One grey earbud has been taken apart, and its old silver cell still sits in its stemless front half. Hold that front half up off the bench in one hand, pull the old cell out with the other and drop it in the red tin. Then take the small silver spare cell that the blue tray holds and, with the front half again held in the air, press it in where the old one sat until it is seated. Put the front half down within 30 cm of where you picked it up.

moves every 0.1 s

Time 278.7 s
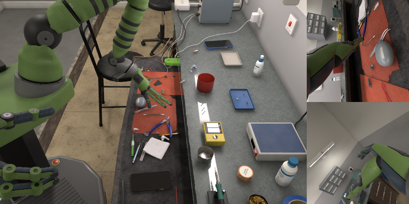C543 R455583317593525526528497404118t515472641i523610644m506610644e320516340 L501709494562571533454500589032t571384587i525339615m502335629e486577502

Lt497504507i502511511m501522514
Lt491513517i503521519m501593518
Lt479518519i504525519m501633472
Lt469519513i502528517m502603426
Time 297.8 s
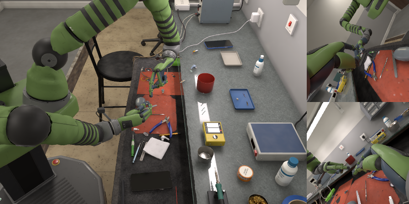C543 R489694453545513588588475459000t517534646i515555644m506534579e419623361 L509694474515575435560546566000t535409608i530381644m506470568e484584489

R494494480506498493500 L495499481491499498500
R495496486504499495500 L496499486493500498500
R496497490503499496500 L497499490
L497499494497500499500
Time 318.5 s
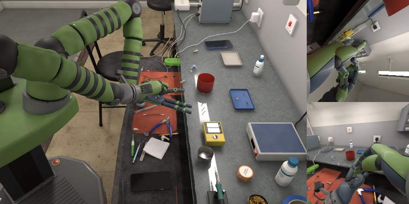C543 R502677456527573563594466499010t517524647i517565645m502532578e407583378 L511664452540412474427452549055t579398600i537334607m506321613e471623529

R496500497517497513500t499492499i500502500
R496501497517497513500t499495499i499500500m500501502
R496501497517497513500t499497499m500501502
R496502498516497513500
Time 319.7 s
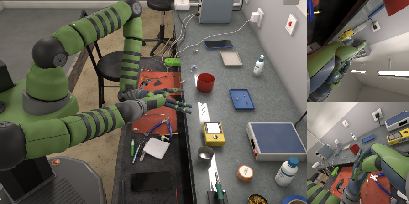C543 R498679456501544590600500499014t515521647i515567646m504533580e414617341 L511664452540412474427452549055t579398600i537334607m506321613e471623529

hold
hold
hold
R497500501501505502500
R495500502501510504500m501501500
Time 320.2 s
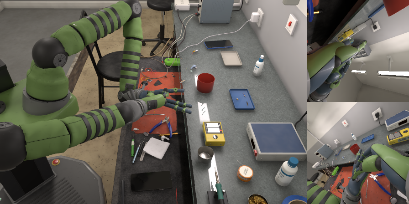C543 R498679456501544590600501499014t515521647i515567646m504533580e414617341 L511664452540412474427452549055t579398600i537334607m506321613e471623529

R493500503502515507500
R493500503501518508500e496442546
R494500503502519509500e494446550
R494500503501520509500e492450552
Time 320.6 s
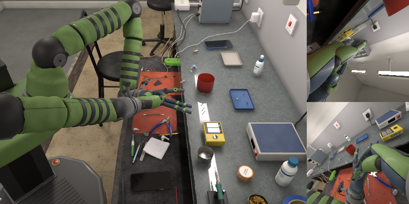C543 R497679457512542590598509483014t515521647i515567645m505533580e413602352 L511664452540412474427452549055t579398600i537334607m506321613e471623529

R495500502501519509500
R495500502501518508500
R496501501
R497502501500507503500
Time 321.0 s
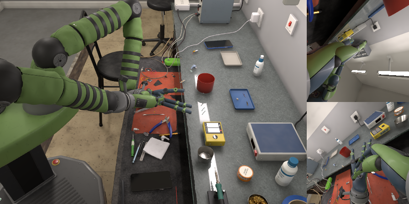C543 R496680458525542587592518465014t515521647i515567645m505533580e411591365 L511664452540412474427452549055t579398600i537334607m506321613e471623529

R498503500
R498503500
hold
hold
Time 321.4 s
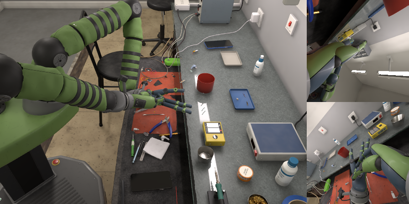C543 R496681458527543586591519463014t515521647i515567645m505533580e410590367 L511664452540412474427452549055t579398600i537334607m506321613e471623529

Ri500498499
Ri500497499
Ri500496499
Ri500496499
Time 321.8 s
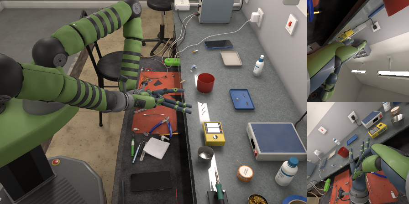C543 R496681458527543586591519463013t515521647i516565645m505533580e411590367 L511664452540412474427452549055t579398600i537334607m506321613e471623529

Ri500496499
Ri499497499
Ri499500500
Ri499502501
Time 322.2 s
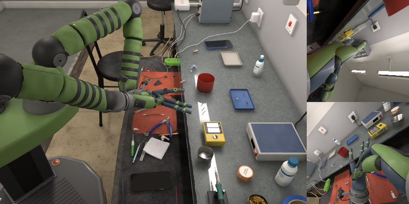C543 R496681458527543586591519463012t515521647i515562644m505533580e411590367 L511664452540412474427452549055t579398600i537334607m506321613e471623529

hold
hold
Ri500499500
Ri500498499
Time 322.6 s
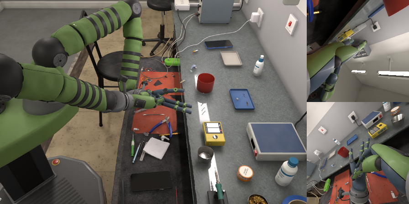C543 R496681458527543586591519463013t515521647i515564645m505533580e411590367 L511664452540412474427452549055t579398600i537334607m506321613e471623529

R498499500i500497499
R497498500
R497496500i500501500
R498494500i500502501
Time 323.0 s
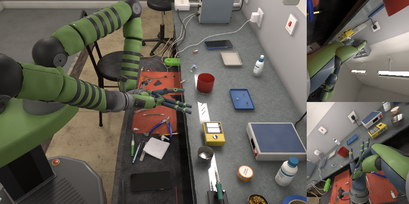C543 R496681458527543586591519463012t515521647i515563644m505533580e410590367 L511664452540412474427452549055t579398600i537334607m506321613e471623529

R498493497i500503501
R499494492
R498496487
R498497484
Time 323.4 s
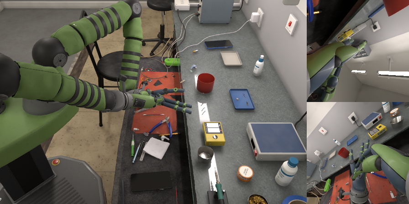C543 R496679456527543586591519463014t515521647i515566645m505533580e410589365 L511664452540412474427452549055t579398600i537334607m506321613e471623529

R498498486
hold
hold
hold
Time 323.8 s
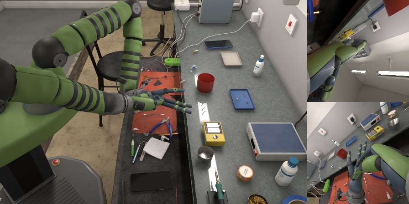C543 R496679453527543586591519463014t515521647i515566645m505533580e409589362 L511664452540412474427452549055t579398600i537334607m506321613e471623529

hold
L499499499502500501500
L500500498504500502500
L500501496507500503500
L501501496508500504500
